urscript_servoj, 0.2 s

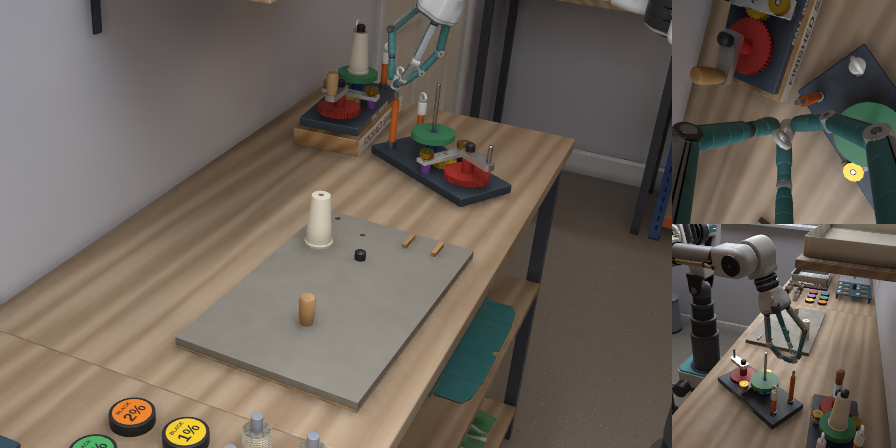R joints 105 72 -97 60 -83 71 -7, 663 -602 170, 41 1 -91, -91 11 -40, 13, tips 0 -11 199, 12 7 199, -11 7 199. Torso joints 315. Base. Camera 60 949 746, 37 -80 -47, -89 -44 6
servoj([1.8244, 1.2510, -1.6993, 1.0406, -1.4459, 1.2341, -0.1232])
rq_move(236)
set_thumb([0.000, -0.011, 0.199])
set_index([0.012, 0.007, 0.199])
set_middle([-0.011, 0.007, 0.199])
set_torso([0.315])
set_base([0.000, 0.000, 0.0000])

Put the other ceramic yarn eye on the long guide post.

servoj([1.8213, 1.2201, -1.6833, 0.9278, -1.4183, 1.2554, -0.2352])
rq_move(255)
set_thumb([0.000, -0.006, 0.196])
set_index([0.002, 0.003, 0.195])
set_middle([-0.002, 0.002, 0.195])
set_base([0.000, 0.000, 0.0001])
